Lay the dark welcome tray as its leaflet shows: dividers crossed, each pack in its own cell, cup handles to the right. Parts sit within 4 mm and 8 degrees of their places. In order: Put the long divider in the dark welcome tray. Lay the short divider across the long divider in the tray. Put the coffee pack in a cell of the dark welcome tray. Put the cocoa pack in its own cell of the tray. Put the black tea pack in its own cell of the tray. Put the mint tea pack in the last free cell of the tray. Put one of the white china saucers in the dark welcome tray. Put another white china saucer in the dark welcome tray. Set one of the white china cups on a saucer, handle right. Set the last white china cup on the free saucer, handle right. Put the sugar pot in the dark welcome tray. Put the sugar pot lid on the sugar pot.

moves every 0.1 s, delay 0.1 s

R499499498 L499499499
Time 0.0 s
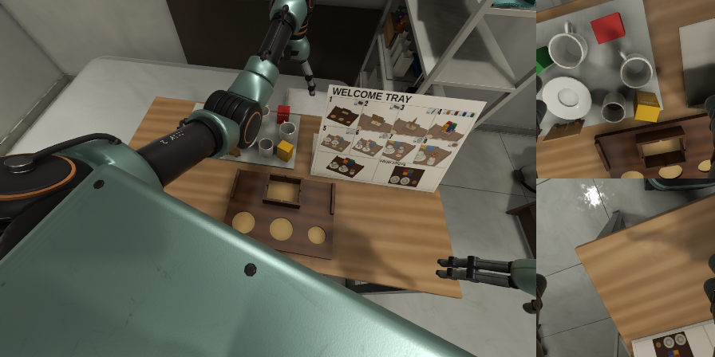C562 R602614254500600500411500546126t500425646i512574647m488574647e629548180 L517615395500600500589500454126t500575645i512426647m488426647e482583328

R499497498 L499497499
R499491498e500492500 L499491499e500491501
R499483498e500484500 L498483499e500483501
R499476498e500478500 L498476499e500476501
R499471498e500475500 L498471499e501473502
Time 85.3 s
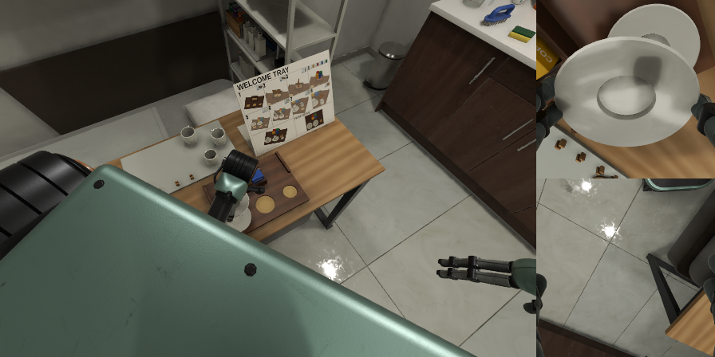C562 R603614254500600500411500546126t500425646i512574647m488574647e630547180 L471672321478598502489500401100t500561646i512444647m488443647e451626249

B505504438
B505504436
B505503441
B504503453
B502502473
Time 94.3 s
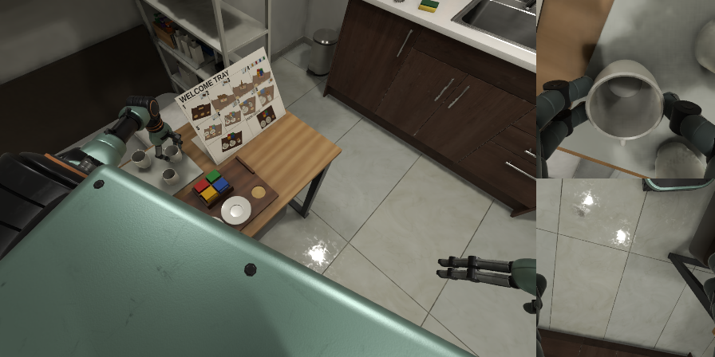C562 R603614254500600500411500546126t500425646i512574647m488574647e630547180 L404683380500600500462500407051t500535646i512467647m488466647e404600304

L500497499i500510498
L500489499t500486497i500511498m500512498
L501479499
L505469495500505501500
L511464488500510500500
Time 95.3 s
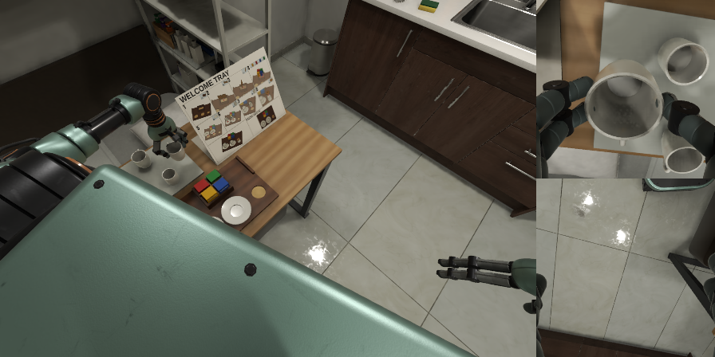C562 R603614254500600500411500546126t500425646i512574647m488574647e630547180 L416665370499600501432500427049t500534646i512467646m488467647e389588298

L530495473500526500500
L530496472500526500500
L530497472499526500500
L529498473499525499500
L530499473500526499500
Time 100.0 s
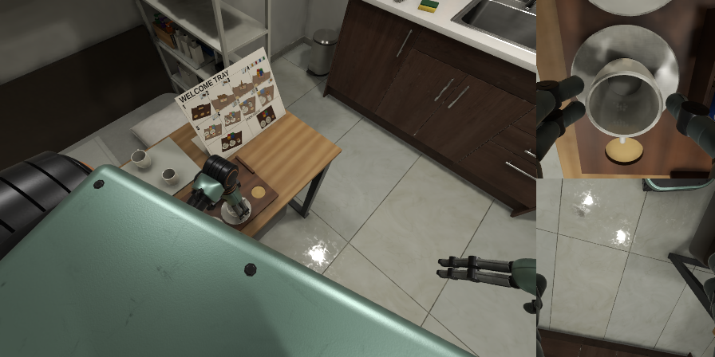C562 R603614254500600500411500546126t500425646i512574647m488574647e630547180 L471680322501600500433501574067t500542646i512459647m488458647e429624254

L496477501500499500500
L482483508500494500500
L466493517500488500500
L454499523500484500500
L449500526500482500500
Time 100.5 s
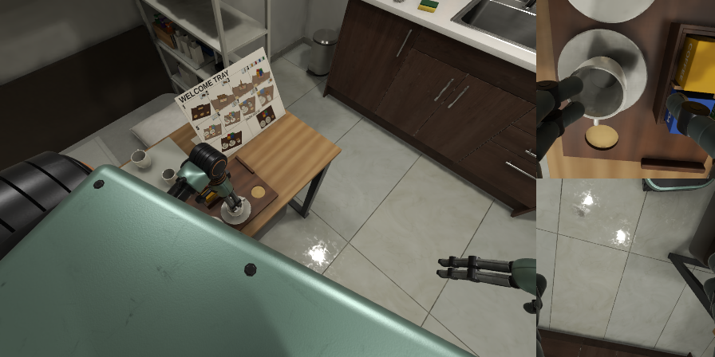C562 R603614254500600500411500546126t500425646i512574647m488574647e629547180 L462673327501600501425500566067t500543646i512458647m488458647e417621261

L447500526500481500500
L449499525500482500500
L449499525500482500500
L450499525500482499500
L449499526500481500500
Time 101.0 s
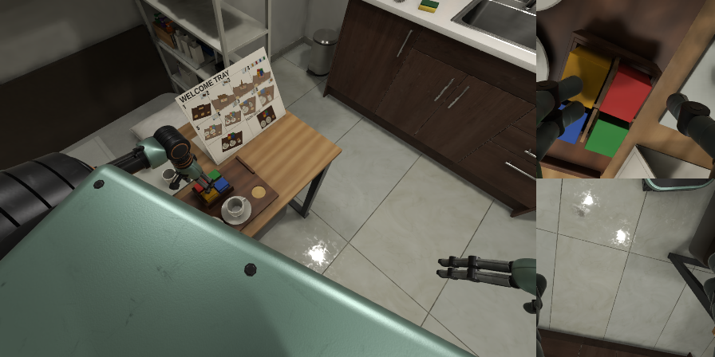C562 R603614254500600500411500546126t500425646i512574647m488574647e630547180 L439673339500600501409500541067t500543646i512458647m488458647e388596280

L450499526500482500500
L449499526500482500500
L449499525500482500500
L449499525500482500500
L450499525501482500500
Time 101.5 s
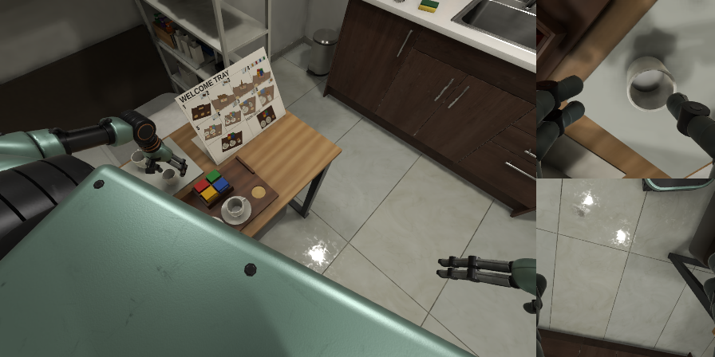C562 R603614254500600500411500546126t500425646i512574647m488574647e630547180 L410673354501600500400501506067t500543646i512458647m488458647e379574293

L449499526501482501500
L448499526500482501500
L449499526500482501500
L452499524500482501500
L459501520500485501500
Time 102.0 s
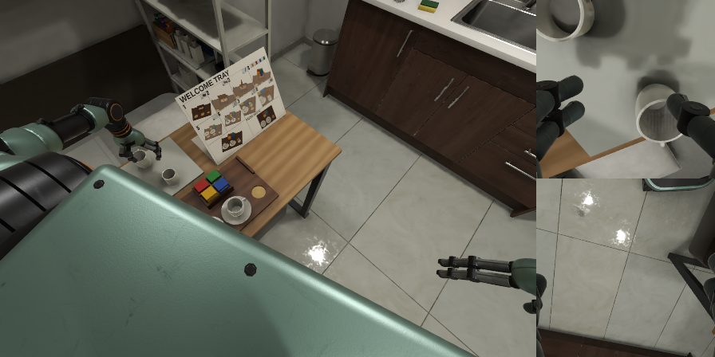C562 R603614254500600500411500546126t500425646i512574647m488574647e630547180 L386673367500600500403500476067t500543646i512458647m488458647e383578296

L470502514500489500500
L484501507
L495500502501498501500
hold
L500499498500500501500
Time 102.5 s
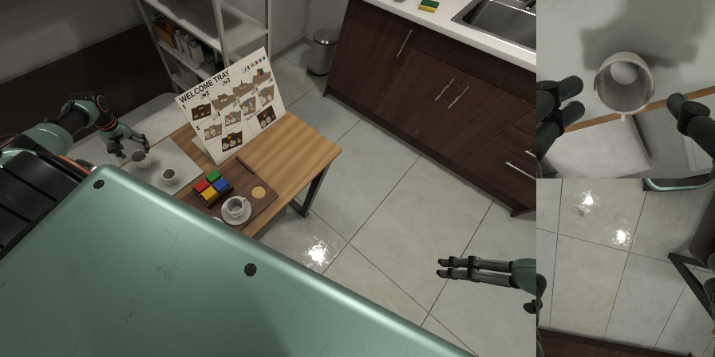C562 R603614254500600500411500546126t500425646i512574647m488574647e630547180 L373674374501600500408501460067t500543646i512458647m488458647e389585301

hold
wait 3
L501498499
hold
hold
hold
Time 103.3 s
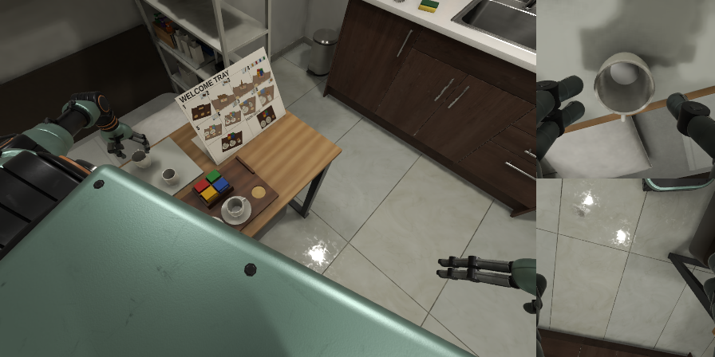C562 R603614254500600500411500546126t500425646i512574647m488574647e630547180 L373674373500600500408500460067t500543646i512458647m488458647e389585301

L500514499
L499527500
L501525499
L501512500
L500504499
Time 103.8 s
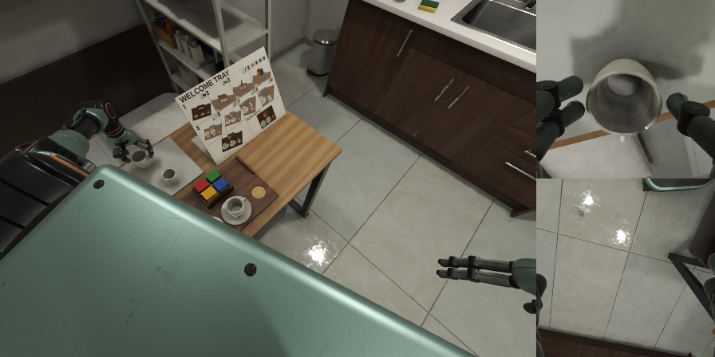C562 R603614254500600500411500546126t500425646i512574647m488574647e630547180 L373682374500600500408500460067t500543646i512458647m488458647e396591304

hold
hold
L500498499
Lt500496500i500504500m500504500
Lt500495500i500505500m500505500
Li500505500
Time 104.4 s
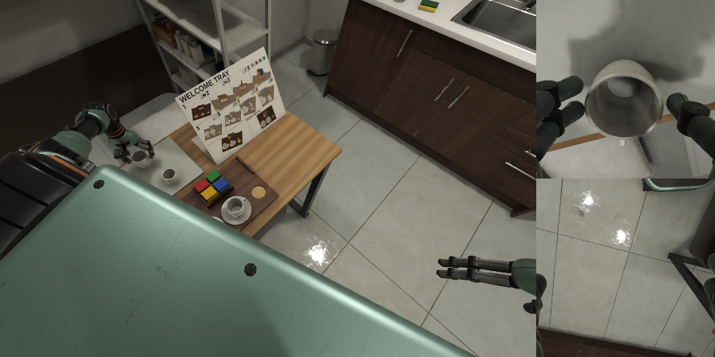C562 R603614254500600500411500546126t500425646i512574647m488574647e630547180 L373683374500600500408500460067t500543646i512458647m488458647e396592305

Lt500495500i500505500m500505500
Lt500495500i500505500m500505500
Lt500495500i500505500m500505500
Lt500495500i500505500m500505500
Lt500499500i500501500m500501500
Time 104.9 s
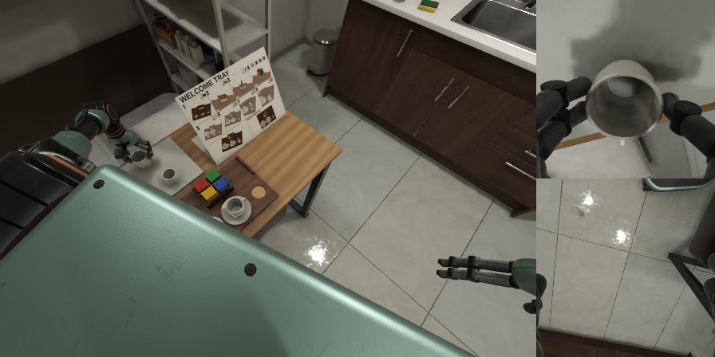C562 R603614254500600500411500546126t500425646i512574647m488574647e630547180 L373683374500600500408500460052t500535646i512466647m488465647e396592305

Lt500494499i500504499m500504499
Lt500489497i500507498m500508498
L500497499t500485496i500510498m500511497
L500489499
L500479499501501500500t500486497i500511498m500511498
L508469498501503500500
L518463496500507500500
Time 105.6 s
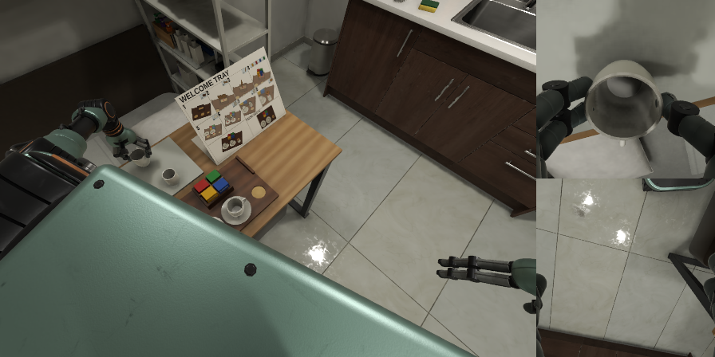C562 R603614254500600500411500546126t500425646i512574647m488574647e630547180 L373680373500600500408500460049t500533645i512467646m488466646e393589303

L534465493500514500500
L546473490500519499500
L554482487499522499500
L555488484499523499500
L555493480500524499500
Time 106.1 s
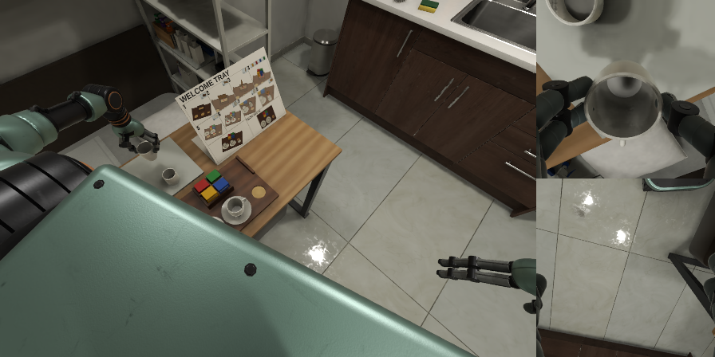C562 R603614254500600500411500546126t500425646i512574647m488574647e630547180 L391665371499600501401500485049t500533645i512467646m488466646e382573299

L553495478500525499500
L551497475500525500500
L551498472500525500500
L548498469500524499500
L548498467500524499500
